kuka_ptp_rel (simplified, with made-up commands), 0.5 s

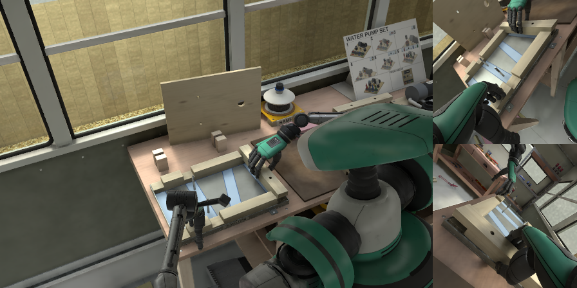R joints 83 67 -76 113 113 -47 -47, 477 -120 34, 13 22 -97, 18 95 24, 32, tips 17 27 122, 21 74 126, 4 73 125, -13 72 122, -28 74 109. L joints 102 85 -85 131 94 -67 8, 399 226 65, -17 6 -98, -76 63 17, 81, tips 15 1 124, 21 -94 125, 4 -95 125, -12 -95 122, -27 -93 108. Torso joints 186. Base. Camera -221 646 950, 62 -50 -60, -66 -75 -6

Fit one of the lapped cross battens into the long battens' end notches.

R: PTP_REL {A1 1.06, A2 0.36, A3 1.21, A4 0.97, A5 -0.21, A6 -0.57, A7 1.32}
R: GRIP(16.7)
L: PTP_REL {A1 1.32, A2 2.27, A3 2.64, A4 1.95, A5 -0.06, A6 2.92, A7 -0.13}
L: GRIP(79.7)
L: SET_middle({middle_x -1.2, middle_y -1.7, middle_z -3.0})
SET_torso({t1 1.2})
